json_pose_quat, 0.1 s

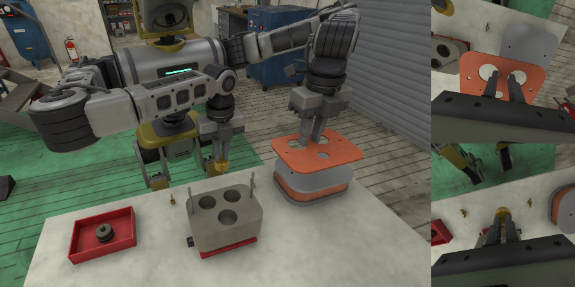R 304 32 134, 0 0 -100, 14 99 0, 10. L 434 193 216, 0 0 -100, 14 99 -1, 22. Base. Camera 734 -176 521, -74 33 -59, 43 90 -3
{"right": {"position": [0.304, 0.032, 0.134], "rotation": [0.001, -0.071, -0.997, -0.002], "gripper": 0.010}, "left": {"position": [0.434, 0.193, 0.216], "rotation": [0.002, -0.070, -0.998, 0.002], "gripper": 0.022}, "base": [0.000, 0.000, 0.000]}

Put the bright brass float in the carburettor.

{"right": {"position": [0.332, 0.021, 0.166], "rotation": [0.002, -0.071, -0.997, -0.001], "gripper": 0.000}, "left": {"gripper": 0.000}}
